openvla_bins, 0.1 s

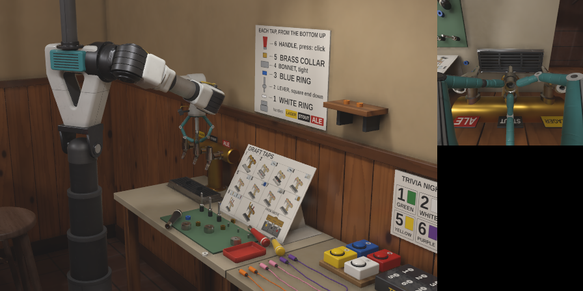R -96 8 2629, 0 97 25, -5 -25 97, 27, tips 0 -19 166, 18 10 167, -17 10 167. Base. Camera 882, 0 -97 -25

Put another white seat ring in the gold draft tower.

128 121 126 128 128 128 42 128 128 128 128 128 128 128 128 128 128 128 128
